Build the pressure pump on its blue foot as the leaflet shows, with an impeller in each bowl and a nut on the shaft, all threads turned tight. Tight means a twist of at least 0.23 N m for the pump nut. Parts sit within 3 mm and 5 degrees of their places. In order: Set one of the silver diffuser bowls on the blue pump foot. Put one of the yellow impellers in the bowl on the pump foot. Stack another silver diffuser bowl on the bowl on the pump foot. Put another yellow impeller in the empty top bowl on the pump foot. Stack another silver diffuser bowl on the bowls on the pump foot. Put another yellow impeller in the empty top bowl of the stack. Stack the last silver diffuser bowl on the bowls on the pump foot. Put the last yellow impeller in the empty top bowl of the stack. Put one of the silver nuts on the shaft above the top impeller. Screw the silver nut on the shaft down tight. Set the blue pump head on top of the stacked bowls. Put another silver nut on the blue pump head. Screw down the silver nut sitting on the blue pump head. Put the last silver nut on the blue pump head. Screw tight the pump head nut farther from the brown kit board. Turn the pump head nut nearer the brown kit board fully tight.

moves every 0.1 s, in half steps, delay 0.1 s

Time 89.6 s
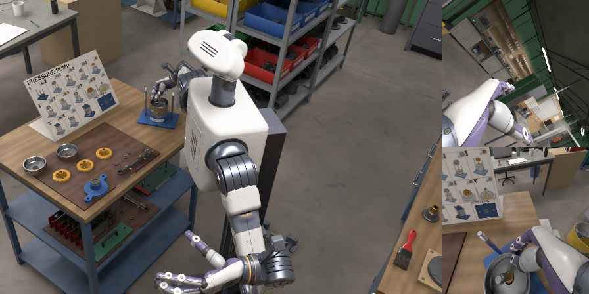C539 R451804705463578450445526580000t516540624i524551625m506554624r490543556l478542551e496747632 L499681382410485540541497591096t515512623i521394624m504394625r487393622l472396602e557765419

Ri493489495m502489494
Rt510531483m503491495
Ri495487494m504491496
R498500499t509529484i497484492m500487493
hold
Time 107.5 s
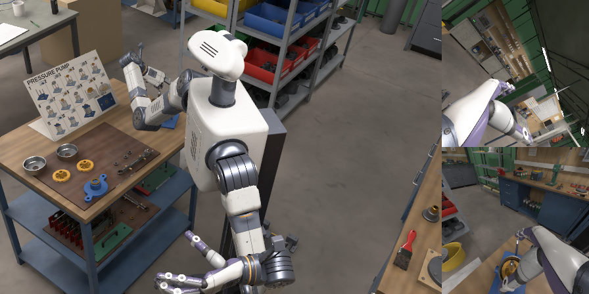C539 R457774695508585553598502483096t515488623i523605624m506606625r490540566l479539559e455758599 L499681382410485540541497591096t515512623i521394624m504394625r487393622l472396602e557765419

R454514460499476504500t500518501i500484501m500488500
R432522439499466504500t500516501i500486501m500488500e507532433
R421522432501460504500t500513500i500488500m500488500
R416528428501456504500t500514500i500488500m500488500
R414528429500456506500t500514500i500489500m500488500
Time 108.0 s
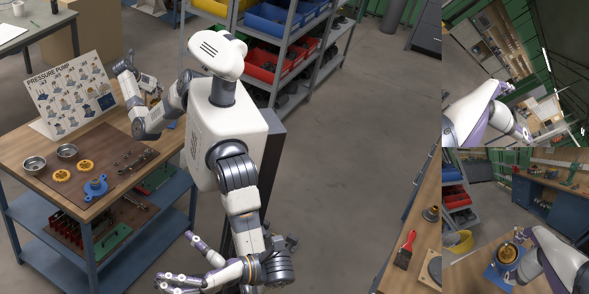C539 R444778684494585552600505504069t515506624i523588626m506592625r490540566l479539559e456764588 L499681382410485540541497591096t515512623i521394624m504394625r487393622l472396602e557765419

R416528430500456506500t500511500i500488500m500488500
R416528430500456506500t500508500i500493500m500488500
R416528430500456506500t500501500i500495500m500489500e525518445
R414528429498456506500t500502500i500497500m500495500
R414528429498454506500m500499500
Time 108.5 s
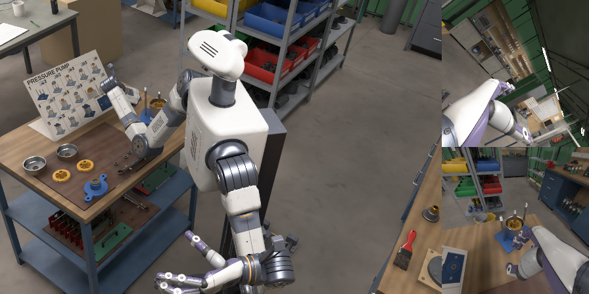C539 R421785666470584545590510542036t515522624i523572625m506573625r490540566l479539559e460769570 L499681382410485540541497591096t515512623i521394624m504394625r487393622l472396602e557765419

R414528429496454505500t501512497i500493498m500496498r500500498l500501499
R416528430497456503500t500503499i500498499m500498499r500500499l500501500
R415526432497456503500t501511498i500494499m500493499r500500498l500500499
R415528432496456505500t499495501i500503501m500501501r500500501l500500501e511504485
R413528431496456505500e509504490
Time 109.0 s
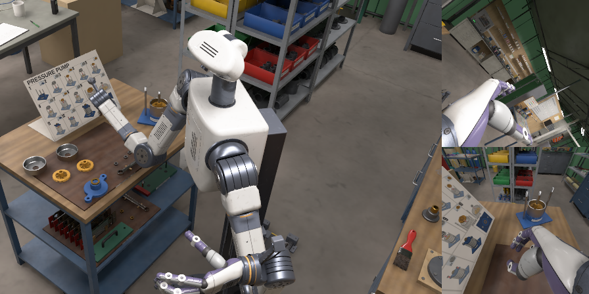C539 R398792647453584528567514573024t516528623i523567624m506568624r490540565l479540559e464770561 L499681382410485540541497591096t515512623i521394624m504394625r487393622l472396602e557765419

R413528431496456505500t499493502l500500501
R416530434496456505500t500497501
R423540441496458505500
R432550450494460504500
R447552461495466503500
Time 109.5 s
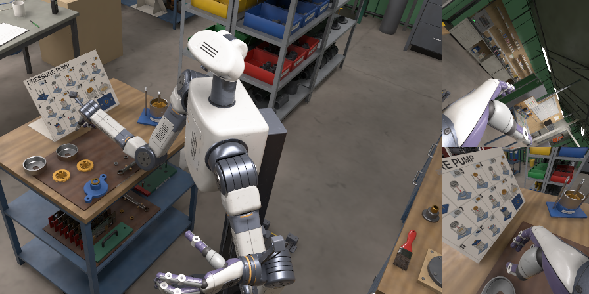C539 R376800630443582505534518592031t515524624i523570625m506569625r490540566l478539560e464771559 L499681382410485540541497591096t515512623i521394624m504394625r487393622l472396602e557765419

R465544473497476501500
R482528485499486502500
hold
hold
hold
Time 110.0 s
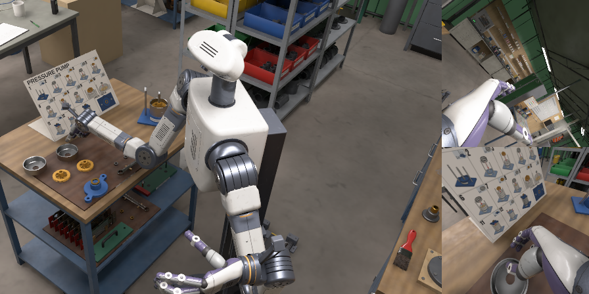C539 R368809623442581492515521597031t515524624i523570625m506569625r490540566l478539560e465771561 L499681382410485540541497591096t515512623i521394624m504394625r487393622l472396602e557765419

hold
R500520500t500505500i500496500m500496500
R500538500
R503546499t500505500i500496500m500496500
R501544498500498500500t500504500i500496500m500496500
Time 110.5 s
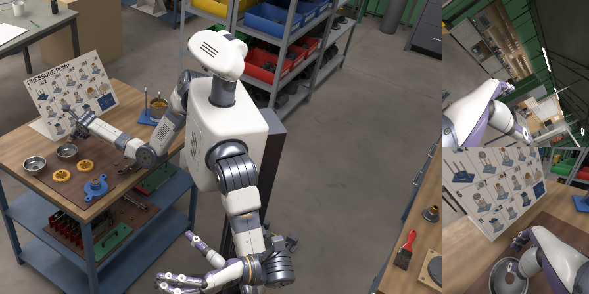C539 R368813623442581492516521597025t515527624i523567625m506567625r490540566l478539560e465771562 L499681382410485540541497591096t515512623i521394624m504394625r487393622l472396602e557765419

R501538498t500504500i500496500m500496500
R500528500500500500500t500504500i500496500m500496500
R500516500t500504500i500495500m500496500
R500506500t500504500i500496500m500496500
Rt500504500i500495500m500496500
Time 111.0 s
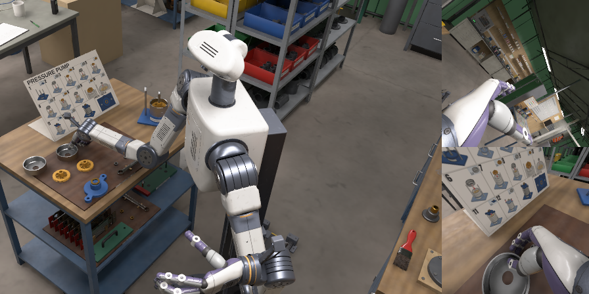C539 R368822622442581491515521597013t515533624i523561625m506561625r490540566l478539560e465772563 L499681382410485540541497591096t515512623i521394624m504394625r487393622l472396602e557765419

Rt500504500i500495500m500496500
Rt500504500i500495500m500496500
Rt500504500i500495500m500496500
Rt500505500i500495500m500495500
Rt500506498i500498499m500498499
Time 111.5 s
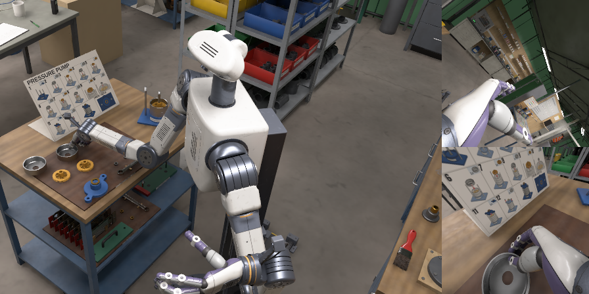C539 R368821623442581492515521597002t515538625i523554626m506556625r490540566l478539560e465772563 L499681382410485540541497591096t515512623i521394624m504394625r487393622l472396602e557765419

Rt502517492i498493496m500492495r500500498l501500498
Rt503528486i497488494m499487492r500500497
Rt504530484i497487493m499485491l501500497
Rt504529486i497487494r500500497
Rr500500497l501500498
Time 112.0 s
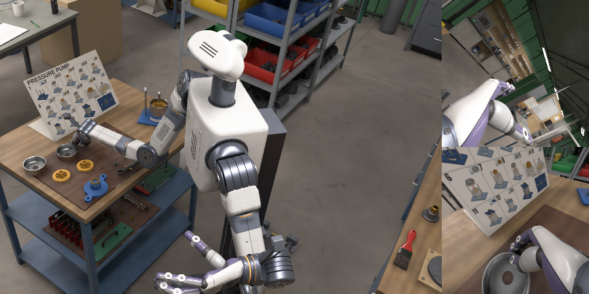C539 R368822623442581492515521597000t515541623i524551624m506555625r490540563l479539557e465772563 L499681382410485540541497591096t515512623i521394624m504394625r487393622l472396602e557765419

R500484500l500500498
R500462500r500500497l500500498
R499436502e500500500
R503416505t505529485i496489495r500501497l500501498e501500504
R517410518498496499500e516508535
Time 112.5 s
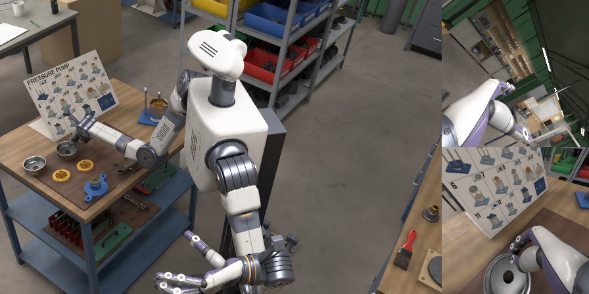C539 R368815623442581492515521597000t514540624i524550624m508555625r490540560l479539554e466772562 L498681382410485540541497591096t515512623i521394624m504394625r487393622l472396602e557765419

R536416537498492499500e541514575
R556430559498488499500t506529485m497484491r500501498l500501498e563516609
R568442569498486499500e569510609
R571448572498486499500e563502588
R573448573498484499500m501486492r499501499l500501499
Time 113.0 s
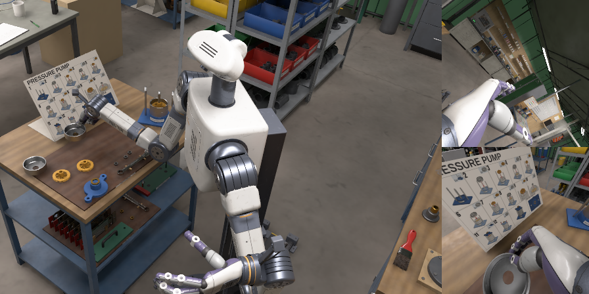C539 R378796633443581488509521597000t513541624i521552625m504555624r490541557l478541552e476774580 L499681382410485540541497591096t515512623i521394624m504394625r487393622l472396602e557765419

R571450572498484499500
R572450575498486499500
R572450575498486499500e552482572
R573450577498486499500e555476577
R572450575498486499500
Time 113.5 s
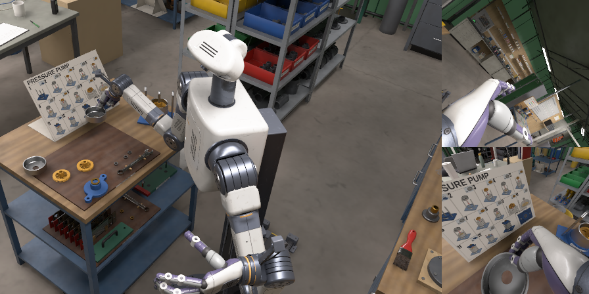C539 R396784651446582480496522598000t514541624i521552625m504554624r490542556l478542551e490772597 L498681382410485540541497591096t515512623i521394624m504394625r487393622l472396602e557765419

R572448575498486499500
R573450573498486499500
R571454572498486499500
R572460575498486499500
R575468578499484497500
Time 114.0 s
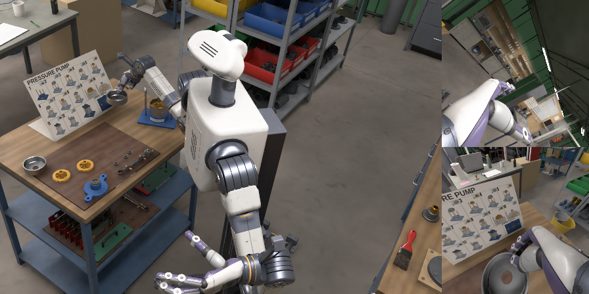C539 R415771669449582472484523596000t514541624i521552625m504554624r490542556l478542551e500765611 L499681382410485540541497591096t515512623i521394624m504394625r487393622l472396602e557765419

R579482579499484497500
R579494581498486499500
R579502581498488499500
R579502581499488497500
R576506576501486498500
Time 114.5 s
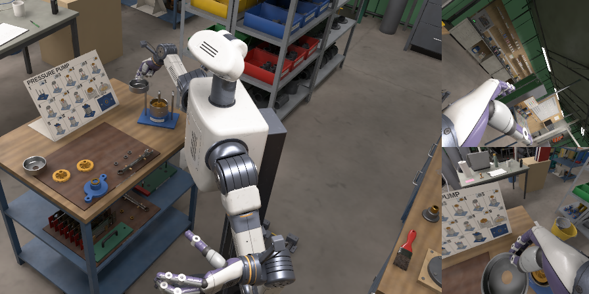C539 R435768690454582465471524593000t514541624i521552625m504554624r490542556l478542551e507757622 L499681382410485540541497591096t515512623i521394624m504394625r487393622l472396602e557765419

R573512573500488500500
R559524557498492499500
R542534539
R521532520
R508516507501500498500
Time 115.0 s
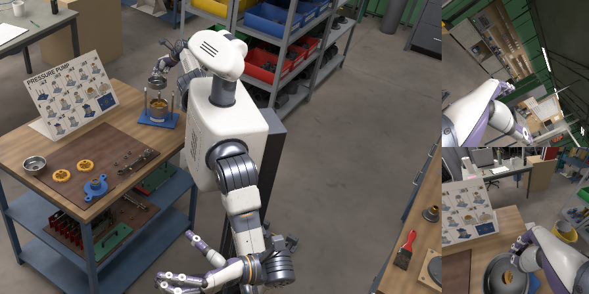C539 R452773706458581460463525589000t514541624i521552625m504554624r490542556l478542551e511749629 L499681382410485540541498591096t515512623i521394624m504394625r487393622l472396602e557765419

hold
hold
hold
R504514499501502504500
R506532500502502507500t505529486i499487494r500501500
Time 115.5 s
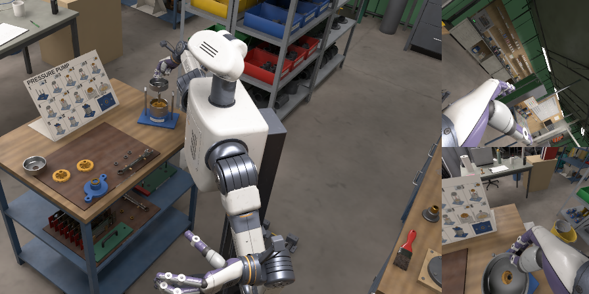C539 R453775706459582460463525590000t514541624i521552625m504554624r490542556l478542551e511749629 L499681382410485540541497591096t515512623i521394624m504394625r487393622l472396602e557765419

R507554498
R504560499499500502500
R503564499
R500558500t505530485i496490495
R500548500
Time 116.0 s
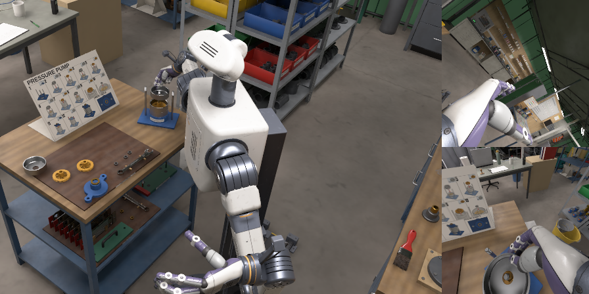C539 R454788707455581461463523590000t514540624i524550624m504554624r490543556l478542551e510753626 L499681382410485540541497591096t515512623i521394624m504394625r487393622l472396602e557765419

R500534500
R501518498
hold
hold
hold
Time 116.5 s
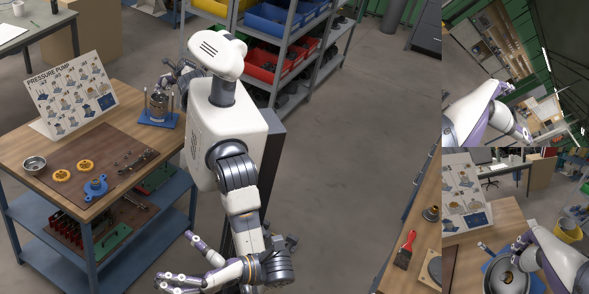C539 R454796706455581461463523590000t513541624i522551624m504555624r490543556l478542551e509754625 L499681382410485540541497591096t515512623i521394624m504394625r487393622l472396602e557765419

hold
R497500501498498493500
R496504501497498489500
R496506501497498491500
R498508499
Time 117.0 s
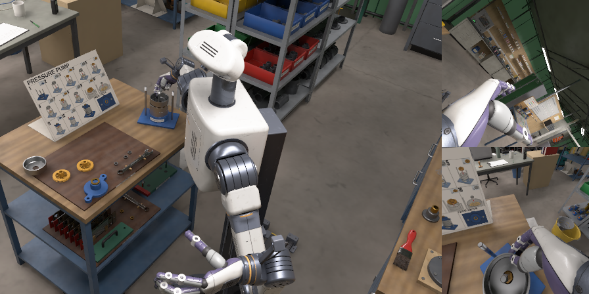C539 R453797706460582460463525590000t513541624i522551624m504555624r490543556l478542551e508753626 L499681382410485540541497591096t515512623i521394624m504394625r487393622l472396602e557765419

hold
Rt506529485i498488494
hold
hold
R501500498500500500500t503516494i499494498m501492496
Rt500500501i500500501m500499500
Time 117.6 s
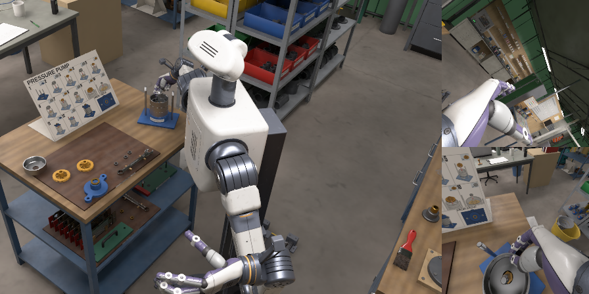C539 R453798706460583460463526589000t513541624i522551624m504555624r490543556l478542551e507753627 L499681382410485540541497591096t515512623i521394624m504394625r487393622l472396602e557765419

Rt500498500i500502500m500502500
Rt500496500i500504500m499504500
Rt500496499i500504499m499505500
hold
Rt501497500i500504500m501501500r500498502l500499501
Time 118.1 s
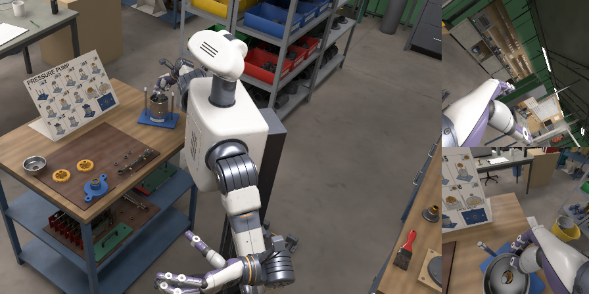C539 R453798706460583460463526589005t513537624i522555625m503558625r490543556l478542551e508753626 L499681382410485540541497591096t515512623i521394624m504394625r487393622l472396602e557765419

Ri501504501m502500500r500498506l501498505
R500488500m502500500r500500505l500498504
R500464500t501499501i501502501m502501501r500499504l501498506
R500434500r500500502
R500410500r500500502l501499504
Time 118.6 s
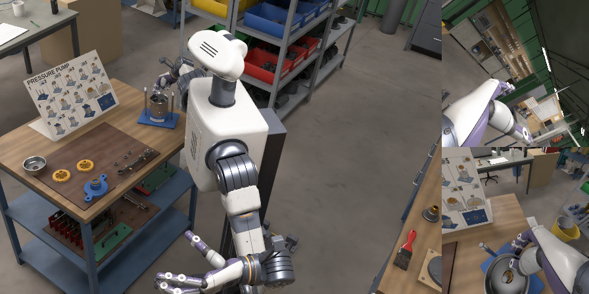C539 R453795706461583460463526589011t514534624i523560625m505560625r490541561l478540555e508752627 L499681382410485540541497591096t515512623i521394624m504394625r487393622l472396602e557765419

R500404500m501500500r500500502
R500420500r500500502
R500448500r500500502
R499476502r500500502
hold
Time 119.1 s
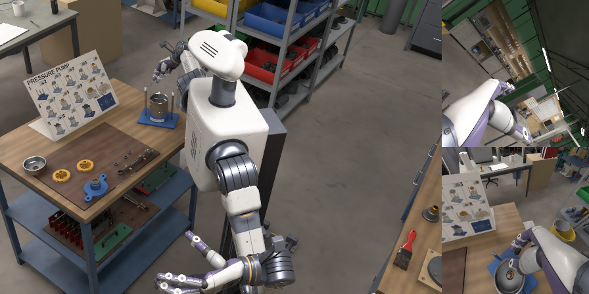C539 R453775706460583460463526589013t514533625i523560626m506561626r490541564l479539559e511749630 L499681382410484540541497591096t515512623i521394624m504394625r487393622l472396602e557765419

Rr500499501
hold
Ri501501500
Rt500495501i500507502m500497497
Rt500482502i498522503m499486485
Rt500466501i497534501m499482467
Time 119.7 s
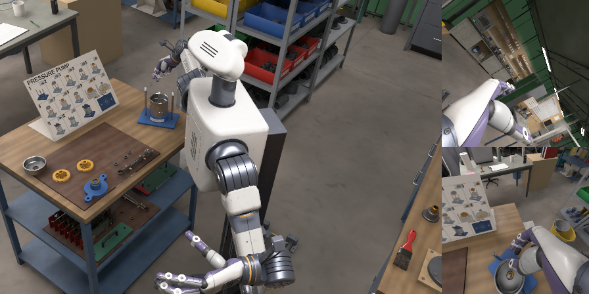C539 R453774706460583460463526589016t514531625i524564627m506559624r490540566l479539559e511748630 L499681382410485540541497591096t515512623i521394624m504394625r487393622l472396602e557765419

Rt501463498i495536497m499488459
Rt501470496i495525495m500496468
Ri494512496m501501481
Rt500493498i496504498
Rm501500496
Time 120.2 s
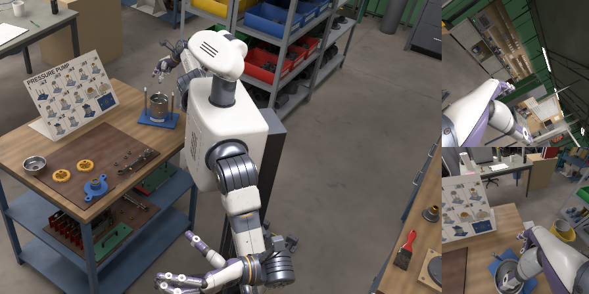C539 R453774706461583460463526589069t515489623i516602625m506544577r490540566l479539559e511748630 L499681382410485540541497591096t515512623i521394624m504394625r487393622l472396602e557765419

R497500495t500505501i499495500
R485500474502504501500t500516501i500488500
R473500449503506503500t500516501
R458500423503510503500t500513500
R449498407503512503500t500512500i500492499
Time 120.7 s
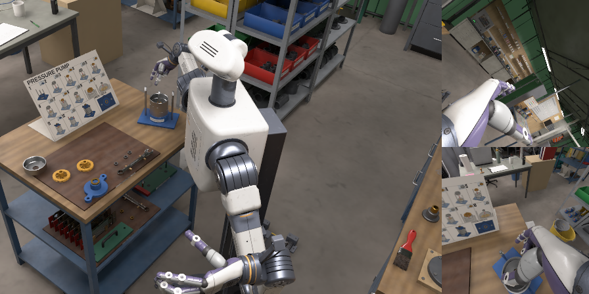C539 R449774700458583462466524591049t515503624i515590626m506543575r490540566l479539559e512752626 L499681382410485540541497591096t515512623i521394624m504394625r487393622l472396602e557765419

R445498400505512504500t500503500i500497500
R445500400505512504500t500510500i500489500m500500499r500500499l500500499
R445502400505512504500t500504500i500495500m500500499r500501500l500501500
R444502401503510503500i500495500m499500500
R445500400503510503500t500502500i500497500m500500501r500500501l500500501
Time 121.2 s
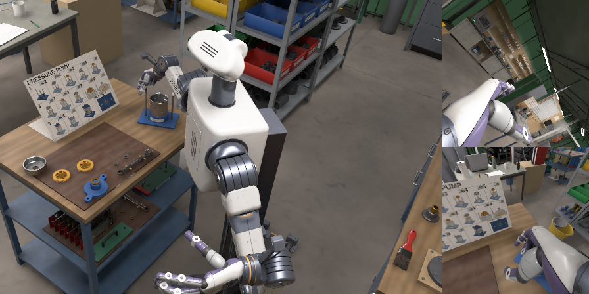C539 R435774675452583472476519595033t515514624i515580625m506544574r490540565l479539559e511766609 L499681382410485540541497591096t515512623i521394624m504394625r487393622l472396602e557765419

R445500400506512502500t500504500i500494500m500500501
R445500400506512502500t501517497i502482497m500500497r500500498l500500498
R445500400506512502500t500504500i500496500m500500499r500500499l501500500
R446502402505512504500t500498500i500504500r500500501
R445506400505512504500m500500502r500500501e478520438
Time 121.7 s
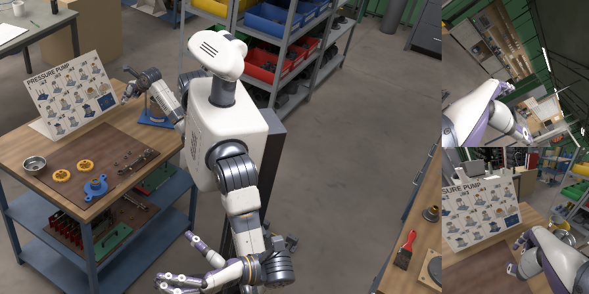C539 R420774650448584481486513598018t516523624i516569624m506543573r490540565l479539559e506774593 L499681382410485540541497591096t515512623i521394624m504394625r487393622l472396602e557765419

R444514401506512502500i499506501e497510465
R446526402506512502500e515500492
R451540408504512501500e520496509
R453552413504512501500e513494517
R454564417506512502500e503494522
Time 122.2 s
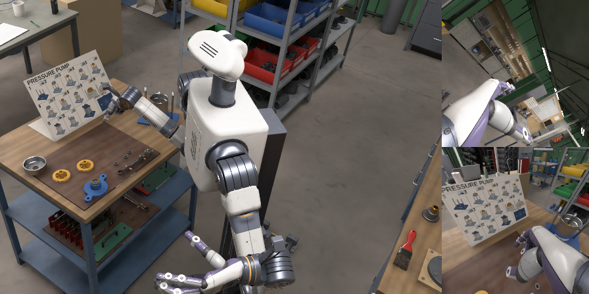C539 R406780625445583492497508600029t515517624i515578626m506543574r490540566l479539560e506776585 L499681382410485540541497591096t515512623i521394624m504394625r487393622l472396602e557765419

R455572420506512502500e494496519
R458576423506512502500e480500510
R461574428504510501500e470504494
R464572431504510501500e463504490
R466566436504510501500e460502487
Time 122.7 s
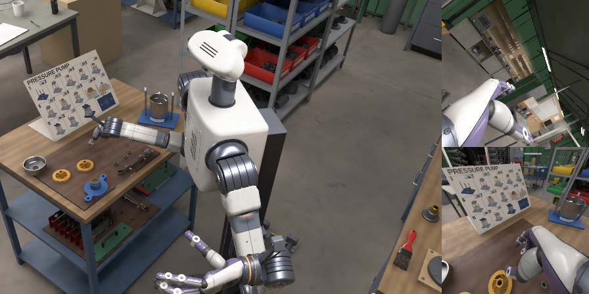C539 R395799606444583502508503600029t515517624i515578626m506543574r490540566l479539560e503776588 L499681382410485540541497591096t515512623i521394624m504394625r487393622l472396602e557765418

R473556449504508499500e464504482
R477544461503506499500e470502484
R487526477502504501500e481500494
hold
hold
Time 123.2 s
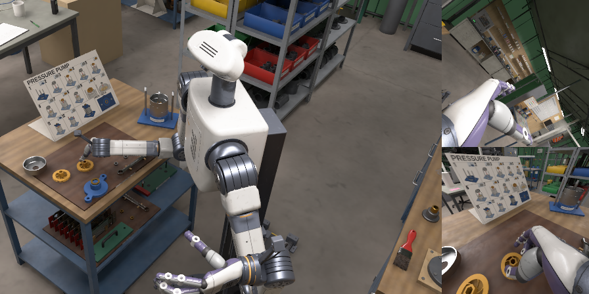C539 R389810596444582508514499599029t515517624i515578626m506543574r490540566l479539560e494776584 L498681382410485540541497591096t515512623i521394624m504394625r487393622l472396602e557765419

hold
hold
R499516502498496499500t500505500i500494499
R501534503498492499500
R501542503500490500500t500505500i500494500
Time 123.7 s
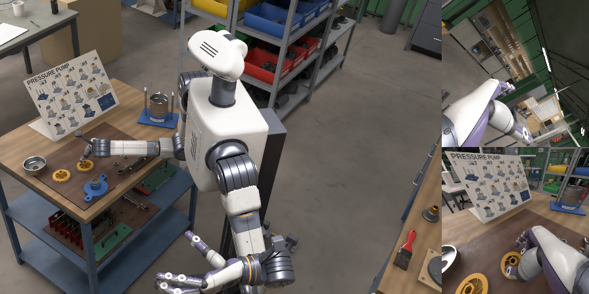C539 R389812596444582507512500599026t515519624i515575625m506543574r490540566l479539560e494776585 L499681382410485540541497591096t515512623i521394624m504394625r487393622l472396602e557765419

R502540501500492500500t500504500i500496500
R502534501t500503500i500496500
R502528501t500503500i500495500
R500516500t500503500
Rt500504500i500496500
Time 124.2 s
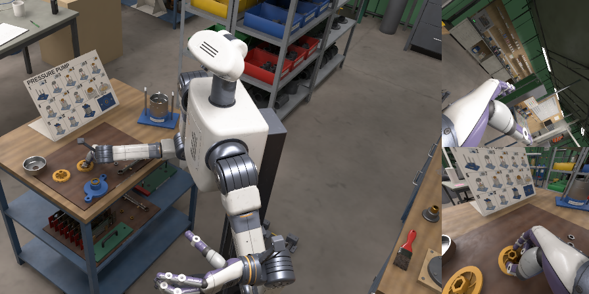C539 R390821596444582504508500600017t516524624i515569625m506543574r490540566l479539560e496776585 L499681382410485540541497591096t515512623i521394624m504394625r487393622l472396602e557765419

Ri500495500
Rt499504500i500495500
Rt499504500i500495500
Rt499504500i500495500
Rt500504500i500495500
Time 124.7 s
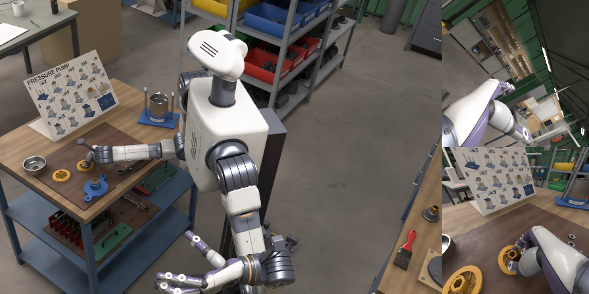C539 R390821596444582504508500600009t515529624i515563626m506543574r490540566l479539560e496776585 L499681382410485540541497591096t515512623i521394624m504394625r487393622l472396602e557765419

Rt500503499i500496499
Rt501509497i502490496m500500498r500500498l500500498
R500488500t502515495i503485494m500500497r500500497l500500497
R500464500t502517495i503484494e499498510
R499438502t502517495m500500497r500500497l501500497e497498514
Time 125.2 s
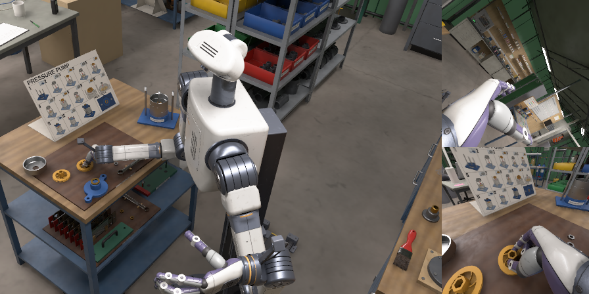C539 R390819596444583504508501600006t515530624i516560625m506544572r490540564l479539558e496776585 L499681382410485540541497591096t515512623i521394624m504394625r487393622l472396602e557765419

R503418505500502500500m500500497r500500497e496496511
R513412519500510500500m500500497l501501498e496498507
R527418540500522500500m500500497r500500497l500500498e500498506
R541432560501532498500
R549442573500538500500m500500497r500501497l500500498
